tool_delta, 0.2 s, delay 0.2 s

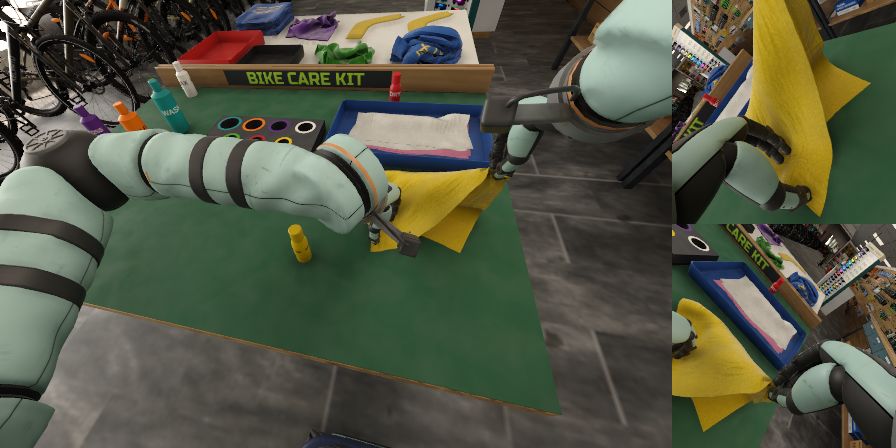R 178 221 236, 0 100 0, 22 0 98, 0, tips 15 39 103, 18 53 104, 4 42 106. L 47 346 256, 0 100 1, -49 1 -87, 39, tips 13 -14 105, 18 -66 105, 3 -64 105. Base. Camera 359, -7 79 61, 100 9 0

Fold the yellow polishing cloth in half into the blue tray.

R500500500t500514494i500492497m500494496 L500501503499500500479t500494500i500505500m500507500 B500500500
